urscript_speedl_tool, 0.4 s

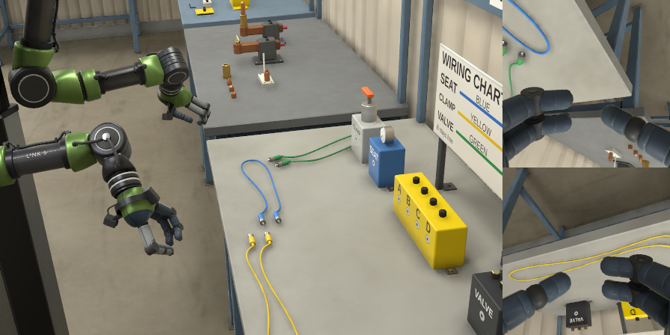R -189 714 1093, 53 84 -3, 10 -2 99, 25, tips 0 -22 130, 12 20 131, -12 20 131. L -190 714 1734, 43 83 35, -84 22 50, 23, tips 0 21 129, 12 -19 130, -12 -19 130. Base. Camera 849, -2 45 89, 100 5 0

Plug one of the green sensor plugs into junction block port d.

speedl(in_tool([-0.003, 0.000, 0.004, 0.00, 0.01, 0.00]), a=5) # right
rq_move(206) # right
set_thumb([0.000, 0.000, 0.000]) # right
set_index([0.000, 0.000, 0.000]) # right
set_middle([0.000, 0.000, 0.000]) # right
speedl(in_tool([0.000, -0.003, 0.003, 0.00, 0.00, 0.00]), a=5) # left
rq_move(207) # left
set_thumb([0.000, 0.000, 0.000]) # left
set_index([0.000, 0.000, 0.000]) # left
set_middle([0.000, 0.000, 0.000]) # left
set_base([0.224, 0.147, 0.436])
